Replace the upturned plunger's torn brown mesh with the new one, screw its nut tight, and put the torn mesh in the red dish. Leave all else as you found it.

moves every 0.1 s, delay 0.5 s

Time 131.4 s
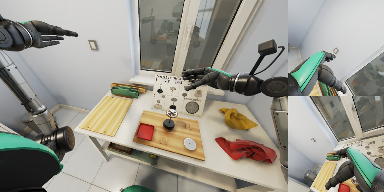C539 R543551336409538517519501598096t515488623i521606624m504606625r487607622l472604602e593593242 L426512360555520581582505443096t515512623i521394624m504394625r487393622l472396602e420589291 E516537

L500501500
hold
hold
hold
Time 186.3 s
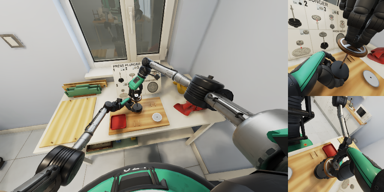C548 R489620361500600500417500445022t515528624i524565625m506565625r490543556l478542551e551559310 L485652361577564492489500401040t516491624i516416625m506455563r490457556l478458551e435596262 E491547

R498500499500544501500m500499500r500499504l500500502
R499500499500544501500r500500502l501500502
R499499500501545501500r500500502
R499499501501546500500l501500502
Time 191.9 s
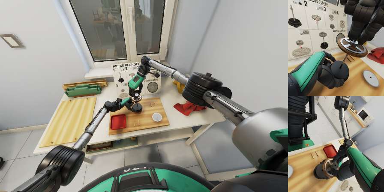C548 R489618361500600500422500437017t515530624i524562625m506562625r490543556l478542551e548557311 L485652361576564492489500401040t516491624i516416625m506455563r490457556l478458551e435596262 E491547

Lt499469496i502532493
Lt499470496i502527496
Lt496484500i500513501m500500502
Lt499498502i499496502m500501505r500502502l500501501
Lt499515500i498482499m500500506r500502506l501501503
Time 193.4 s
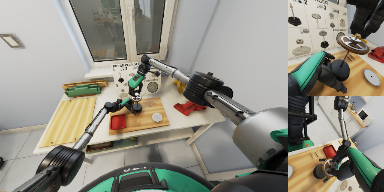C548 R489617361500600500422500437017t515530624i524562625m506562625r490543556l478542551e549557310 L485654360576564492489500401071t515512623i516395624m506456573r490460565l478460557e436596262 E491547

Lt500497501i500503501l501501501
R501496500 L500497500t500489501i500511501m500500501
R503489501500501501500e508494502 L497493500t500485501i500516500
R510482502498504503500e519494502 L491486501t500487498i500514495
R519477503497508505500e531496502 L485480502501500501500t499490494i499512488m500500499
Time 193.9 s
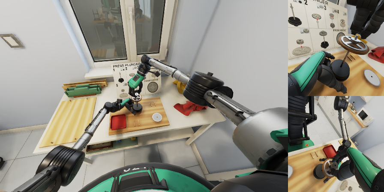C548 R489617361500600500422500437017t515530624i524562625m506562625r490543556l478542551e549557310 L485653360576564492489500401071t516512623i515395624m506457574r490460566l478460559e436596262 E491547

R527478503496511506500 L483474502502502503500t500489487i501512484
R531482503496513508500 L485469501503504506500t500490485i501510488
R530489503497515509500 L488467501505507510500t501491488i502510494
R528494503498516510500 L491466500507509513500t501489494i500502499
R526496502498516510500 L493465499508510515500i501505500
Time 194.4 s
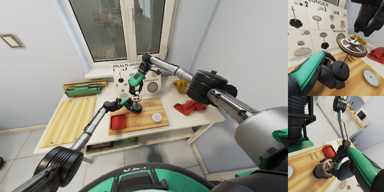C548 R490613361498600499421498439017t515530624i524562625m506562625r490543556l478542551e553555311 L483651360576564492489500401048t516497624i515411623m506457575r490460566l479461560e434596261 E491547

R526497501499516510500 L494465499508510516500t500497499i501506499r500500499l500500499
R525496501499517509500 L494465499507510515500t500502500i500503500r500499500l500499500
R526496501499517509500 L494465499507510515500t501500500l500500501
R526496501499516509500 L498469499508511515500t500498500l500500501
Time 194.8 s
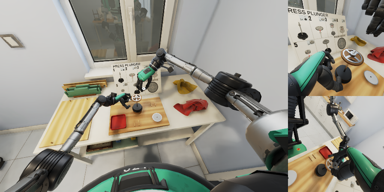C548 R501605362487599496412486455017t515530624i524562625m506562625r489543556l478542551e571557309 L476639361569571491484503401028t516484609i516426608m506457574r490460566l479461560e426595259 E491547

R526497501499516509500e531502476 L504474499508511516500t500495498i501505498m500500499r500500499l500500499
R525497501499516510500e529500476 L515481499508511516500t500499500i500499500m500499500r500501500l500500499
R525497501500516510500 L525489500507510516500i500499500
R525497501500516509500 L531496501507510515500m500500501l500500501
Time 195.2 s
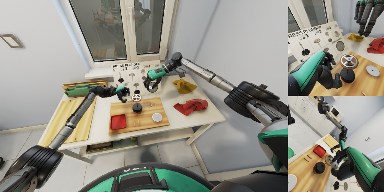C548 R512604364473596499406473477017t515530624i524562625m506562625r489543556l478542551e588561301 L473625360550586492469509405018t517478606i517432607m506457574r490460566l479461559e418591261 E491547

R525497501499516509500 L533499501507510514500
R524497501499516509500 L527502500506508511500
R523497501499515509500 L518504500504505508500
R518498501500512507500 L509507499502502504500
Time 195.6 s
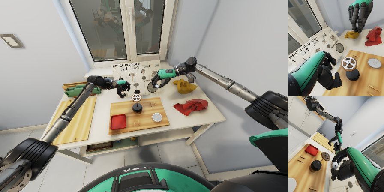C548 R523602364461592506408461500017t515530624i524562625m506562625r489543556l478542551e601562291 L474614360528596496452511413015t517475606i517433607m506457573r490460566l479461559e416587265 E491547

R512498500500509505500 L503509499501501501500
R507499500500505503500 L500509500
L499506500
L500503500
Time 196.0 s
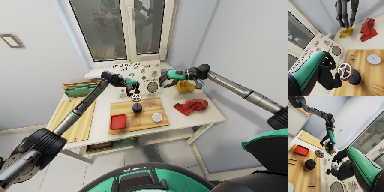C548 R533600365452586516417449522017t515530624i524562625m506562625r489543556l478542551e610562280 L485614361508600503439508421017t517476607i517431607m506457574r490460566l478461560e421585271 E491547

hold
hold
hold
hold
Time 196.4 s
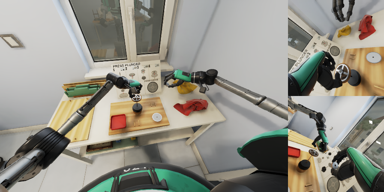C548 R539599366448582523425443533017t515530624i524562625m506562625r489543556l478542551e615561274 L488618361504600505437507423017t517476607i517431607m506457574r490460566l478461560e423585272 E491547

hold
hold
R500499499
R500499498
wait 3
L499501499
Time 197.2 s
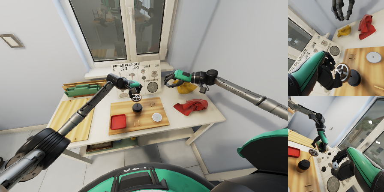C548 R539600366447582523425443533017t515530624i524562625m506562625r489543556l478542551e615561274 L488618361505600505437507423017t517476607i517431607m506457574r490460566l478461560e423585271 E491547

L499502499
L499503499
L500504499
L500506499
L500506500
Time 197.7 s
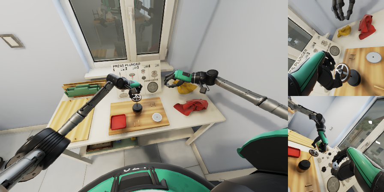C548 R539599366447582523425443533017t515530624i524562625m506562625r489543556l478542551e615561273 L488618361505600505437507422017t517476607i517431607m506457574r490460566l478461560e423585271 E491547

L500505500
L500505500
L500505500
L500506500
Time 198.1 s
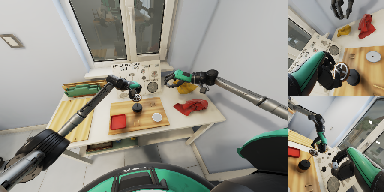C548 R539600366447582523425443533017t515530624i524562625m506562625r489543556l478542551e615561273 L487620360504600505437507422017t517476607i517431607m506457574r490460566l478461560e423586271 E491547

L500506499
L500505499
L499505500
L499505500
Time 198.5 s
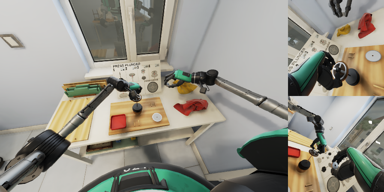C548 R539600366447582523425443533017t515530624i524562625m506562625r490543556l478542551e615561273 L487622360505600505437507422017t517476607i517431607m506457574r490460566l478461560e423586270 E491547

L500505500
L500500500
Li500499501
hold
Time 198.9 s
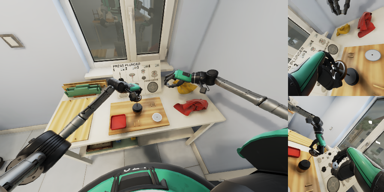C548 R539600366447582523425443533017t515530624i524562625m506562625r489543556l478542551e615561273 L487625360505600505437507423017t517476607i517431607m506457574r490460566l478461560e424587270 E491547

hold
hold
hold
Lt500499500i500501500
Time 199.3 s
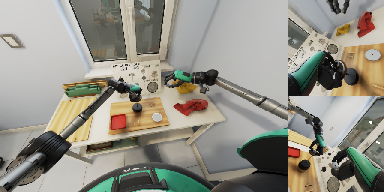C548 R539599366447582523425443533017t515530624i524562625m506562625r490543556l478542551e615561274 L487626360505600505437507423017t517476606i517431607m506457574r490460566l478461560e424587270 E491547

Lt500495500i500505500
hold
Li500505500
L500500500i500505500
Lt500499500i500505500
Lt501498500i501505500
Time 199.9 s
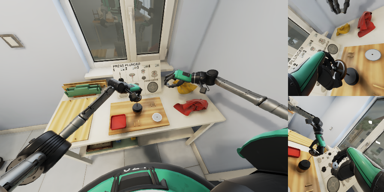C548 R539599366447582523425443533017t515530624i524562625m506562625r489543556l478542551e615561273 L487626360505600505437507422017t517475606i517431608m506457574r490460566l478461560e424587270 E491547

Lt500497500i500501500
L500501500t500500499i500502499
Ri498492497m500495498 Lt500498498i501504497m500500498r500499498l501500498
Lt500496498i501507497m500500497r500500497
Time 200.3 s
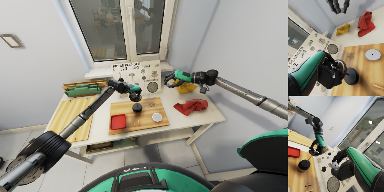C548 R539600366447582523425443533017t515530624i524562625m506562625r489543556l478542551e615561273 L487626360505600505437507422009t517471606i518437608m506457574r490460566l478461560e424587270 E491547

Lt501495498i501506497m500500497r500500497l501500497
Lt500495498i501507497m500500497r500500497
L500501500m500500497r500500497l501500497
Li501507497m500500497r500500497
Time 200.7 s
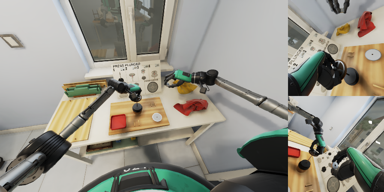C548 R539599366447582523425443533017t515530624i524562625m506562625r490543556l478542551e615561273 L487626360505600505437507422007t517470606i518439608m506457574r490460566l478461560e424587270 E491547

Lm500500497r500500497l500500498
Lm500500497r500500497l500500498
hold
Lm500500497r500499498l500499498
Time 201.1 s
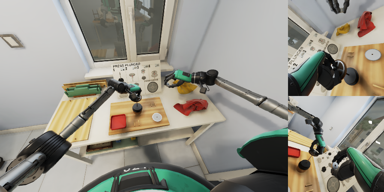C548 R539599366447582523425443533017t515530624i524562625m506562625r489543556l478542551e615561273 L487626360505600505437507422006t518469606i518439608m506457570r490460562l479461557e424587270 E491547

hold
hold
L500498500m500499499r499499499l500499499
Ri499493498 L500494500
L500488500
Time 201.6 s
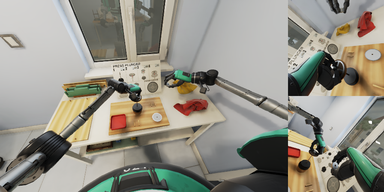C548 R539599366447582523425443533017t515530624i524562625m506562625r489543556l478542551e615561273 L487626361505600505437507422005t518468606i518439608m506457565r491460558l479460553e424587270 E491547

L500484500m500499499r500499499l500499499
L497484499
L491486499
L479485498
L467484497
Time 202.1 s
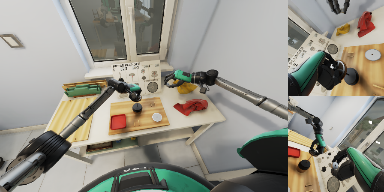C548 R539600366447582523425443533017t515530624i524562625m506562625r489543556l478542551e615561273 L487625360505600505437507422006t518468606i518439608m506456563r490459557l478459552e424587270 E491547

L461489498500501500500
L463498499
L472516503
L482532507500501500500
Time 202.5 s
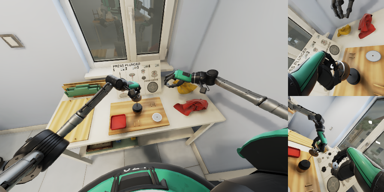C548 R539599366447582523425443533017t515530624i524562625m506562625r489543556l478542551e615561273 L486619360505600505437507422006t518468606i518439608m506455562r490458556l478458551e422586270 E491547

L490544510
L494548511500501501500
L495550511
L495550511
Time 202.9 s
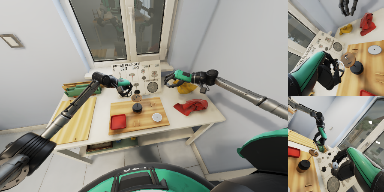C548 R539599366447582523425443533017t515530624i524562625m506562625r489543556l478542551e615561273 L471615359504600506436507423006t518468606i518439608m506455562r490458556l478458551e413584267 E491547

L495549510501501500500
L496547509
L497541507
L498534505501500501500
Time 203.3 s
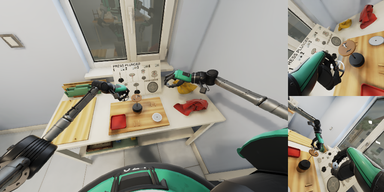C548 R539600366447582523425443533017t515530624i524562625m506562625r489543556l478542551e615561273 L466631363504600505435507424006t518468606i518439608m506455562r490458556l478458551e415586266 E491547

L499523503
L500513501
hold
L500501500
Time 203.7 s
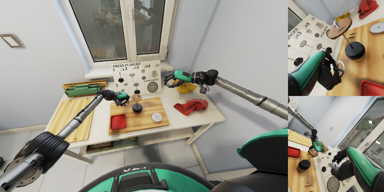C548 R539599366448582523425443533017t515530624i524562625m506562625r489543556l478542551e615561273 L464652368505600505435507425006t518468606i518439608m506455562r490458556l478458551e424587270 E491547

hold
hold
hold
L500501499
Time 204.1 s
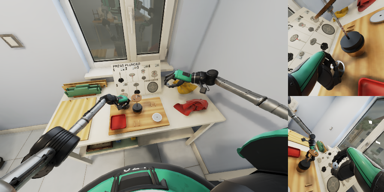C548 R539600366448582523425443533017t515530624i524562625m506562625r489543556l478542551e615561273 L463663369504600506434507425006t518468606i518439608m506455562r490458556l478458551e431586273 E491547

L500503499
L500505500
L500505500
L500505500
L500505500
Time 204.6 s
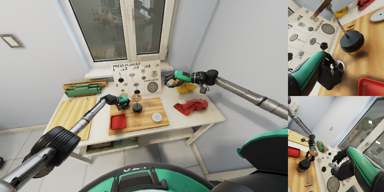C548 R539600366447582523425443533017t515530624i524562625m506562625r489543556l478542551e615561273 L463663370504600506435507425006t518468606i518439608m506455562r490458556l478458551e431586273 E491547

L500505500
L500499500
hold
L500500500
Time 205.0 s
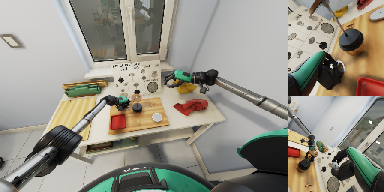C548 R539600366447582523425443533017t515530624i524562625m506562625r489543556l478542551e615561273 L463665369504600506435507425006t518468606i518439608m506455562r490458556l478458551e432586274 E491547

hold
hold
hold
Lt499497498i501506497r500499500
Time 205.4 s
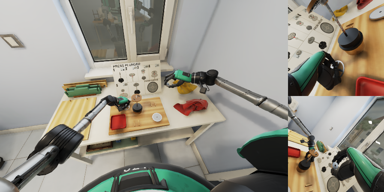C548 R539599366447582523425443533017t515530624i524562625m506562625r489543556l478542551e615561274 L463666370504600506435507425006t518468606i518439608m506455562r490458556l478458551e434585275 E491547

L500499500t500499499i501503499
Lt500501500i500499500r500501500
L500498500r500501500
L500496500t500502500i500498500
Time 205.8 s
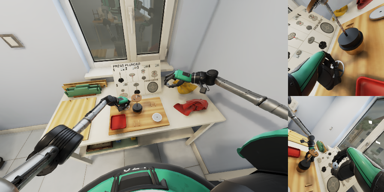C548 R539599366447582523425443533017t515530624i524562625m506562625r489543556l478542551e615561273 L463666370504600506435507425006t518468606i518439608m506455562r490458556l478458551e433586275 E491547

L500493500t500503500
L500489499499499500500t499505500i499495500m500500501
L500484498499498499500t499510501i498490499m500501505r500501504l500501501
L502478496499494496500t498513502i498486499m500501506l501502505
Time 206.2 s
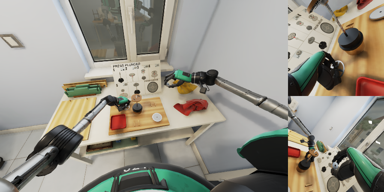C548 R539600366447582523425443533017t515530624i524562625m506562625r489543556l478542551e615561273 L463666369504600506435507425008t518469606i518438609m506455562r490458556l478458551e433586274 E491547

L503473494498490493500t497516509i498484507m500500506r500501507l500502504
L504471491497486491500t498514514i498483516m500500506l501502506
L504471490497484490500t500516514i500484515m500501505r500500504
L505473489497484490500t503513509i501492509m500501504l501500504
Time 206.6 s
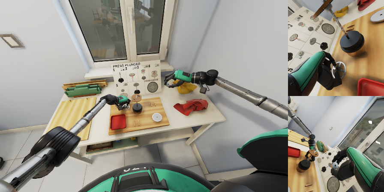C548 R539600366447582523425443533017t515530624i524562625m506562625r489543556l478542551e615561273 L463662369504600505435507424014t517473606i517434608m506455563r490459556l478458551e431586273 E491547

L505473489497484490500t502508504i501495503r500500502l500500502
L506473488497483489500t500503501
L505473489497483489500t498500500
L506474489496484490500
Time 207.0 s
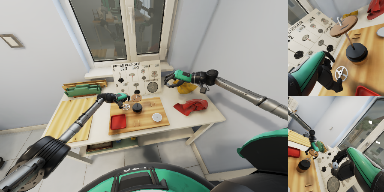C548 R539600366447582523425443533017t515530624i524562625m506562625r490543556l478542551e615561273 L465651366513599504449510414043t515492618i514412621m506456571r490460563l479461557e424590267 E491547

L507474490496484490500
L510474492496484489500
L512475494496483490500
L514476497497483490500
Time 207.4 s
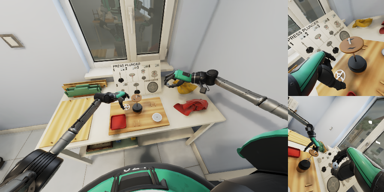C548 R539600366447582523425443533017t515530624i524562625m506562625r489543556l478542551e615561273 L467639361527596505473512404057t516502625i515404626m506457574r490460566l479461560e419594258 E491547

L516476499497484490500
L517477499497485490500e518505500
L515478499497486491500e512502502
L511484499497489494500e506500503
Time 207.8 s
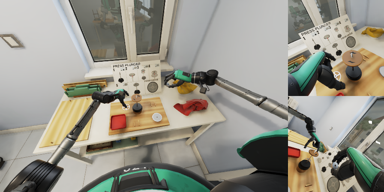C548 R539600366447582523425443533017t515530624i524562625m506562625r490543556l478542551e615561273 L471628358540591508499509400057t515502624i515404626m506457574r490460566l479461560e421598251 E491547

L507489500498492496500e502499504
L504494500
hold
hold
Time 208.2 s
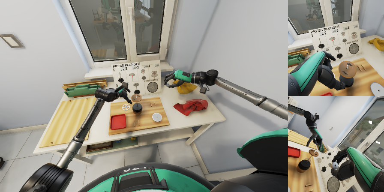C548 R539600366447582523425443533017t515530624i524562625m506562625r490543556l478542551e615561273 L478618357550585515523503403057t515502624i515404626m506457574r490460566l479461560e428601249 E491547

hold
Lt500501500i499499500
Rt501512496 Lt500503500i499497499
Lt500506500i500494499
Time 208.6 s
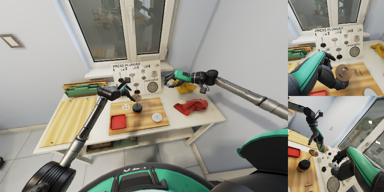C548 R539600366447582523425443533017t515530624i524562625m506562625r489543556l478542551e615561273 L481614357553583518533499405057t515502624i515404626m506457574r490460566l479461560e430601250 E491547

Lt500508499i500492498
Lt501506499
hold
Lt500502499
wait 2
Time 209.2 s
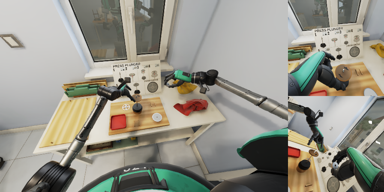C548 R539600366447582523425443533017t515530623i524562625m506562625r489543556l478542551e615561273 L481614357553583518532500405065t515507624i515398625m506457574r490460566l479461560e430601251 E491547

hold
hold
hold
hold
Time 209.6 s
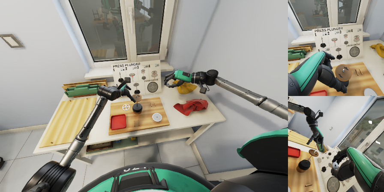C548 R539600366447582523425443533017t515530623i524562625m506562625r489543556l478542551e615561273 L481614357553583518532500405070t515512623i515397625m506457574r490460566l479461560e430601251 E491547

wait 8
L502504501t500496501i500501500e498499501
L505508502t500489502i500505501e496498502
L508514503i500505501e495498503
L511518504t500492501e500499503
L511518504t500497500i500498499e504500502
L509514503e501499503
L506510502i500496498e496497504
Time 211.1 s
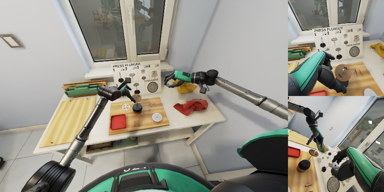C548 R539600366447582523425443533017t515530623i524562625m506562625r489543556l478542551e615561273 L481615357553583517532499405067t515510623i515399625m506457574r490460566l479461560e430600251 E491547

L503506501i500496498e494497503
Lt500499500i500492498
Lt500494500i500497499m500500499r500500499l500500499
Lt500501500i500494498m500499500r500500501l501500500
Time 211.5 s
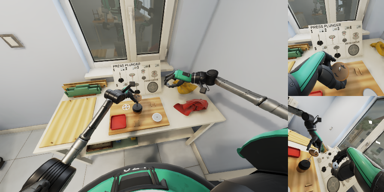C548 R539600366447582523425443533017t515530623i524562625m506562625r489543556l478542551e615561273 L485622359553583517532499405054t515501624i515407627m506457574r490460566l479461560e430600252 E491547

Lt500502500i500499499
Lt500501500i500497498m500500501r500500501l500500501
Lt500495500
Lt500495500i500496498
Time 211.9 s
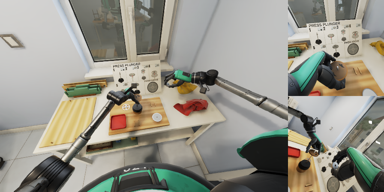C548 R539600366448582523425443533017t515530623i524562625m506562625r490543556l478542551e615561273 L487625360553583518533499405054t515500624i515404627m506457574r490460566l479461560e428599254 E491547

Lt500495500i500496498
Lt500495500i500491498
Rt503512497i498493498
Lt500498500i500496499m500500499r500500499l500500499
Lt500495500i500505501m500500497r500500497l501500497
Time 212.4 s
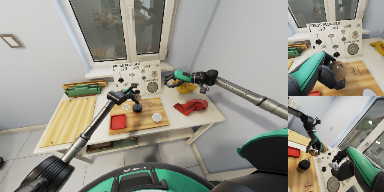C548 R539600366447582523425443533017t515530623i524562625m506562625r490543556l478542551e615561273 L487624359553583518533499405052t515498624i515407627m506456574r490460566l479461560e428599254 E491547

hold
Lt500494500i500504501m500500497r500500497l501500497
Lt500494500i500501500m500500497r500500497l500500497
L500496500m500500497
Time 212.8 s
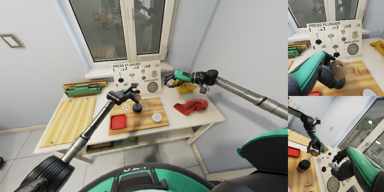C548 R539600366447582523425443533017t515530623i524562625m506562625r490543556l478542551e615561273 L487624359553583518532499405049t515493624i515400626m506456575r490460566l479461560e428599254 E491547

Rt500512497 L500492500m500500497r500500497l500500498
L500486501m500500497l500499498
L500482500
L498481497500499500500m500500497r499499498
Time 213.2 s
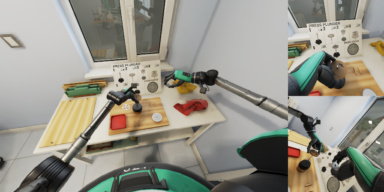C548 R539600366447582523425443533017t516530624i523562625m506562625r490543556l478542551e615561273 L487624359553583518533499405045t515492624i515406627m506456571r491460563l479461557e428599254 E491547

L494485492500498501500
L486484482499496502500m500499498l500499499
L479485473498493503500r500499499
L474497470498491503500
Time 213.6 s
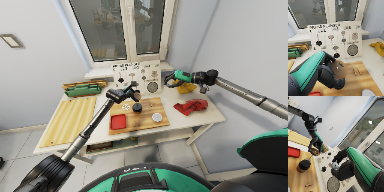C548 R539600366447582523425443533017t515530624i523562625m506562625r489543556l478542551e615561273 L487620360553583518533500405045t515492624i515406627m506456567r491460560l479460554e428598254 E491547

L472514472497490504500
L471531477497490504500e487504471
L472542481497490505500e488503471
L472547482497490505500
